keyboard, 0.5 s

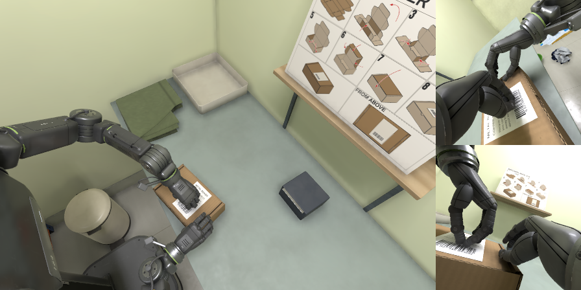R -67 764 218, 40 58 71, 62 -74 25, 12, tips 13 28 104, 18 53 105, 3 53 106, -11 53 102, -24 55 92. L -122 770 267, 2 100 -1, -78 3 63, 0, tips 13 -37 102, 17 -47 104, 3 -49 104, -11 -50 103, -23 -53 92. Base. Camera 1650, -2 84 55, 100 2 0

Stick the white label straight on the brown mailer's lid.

R> z12 thumb -1 -3 -1 L> a9 f1 s9 z38 thumb -1 28 4 index 0 -21 2 middle 0 -17 1 ring 0 -16 0 little 1 -14 1
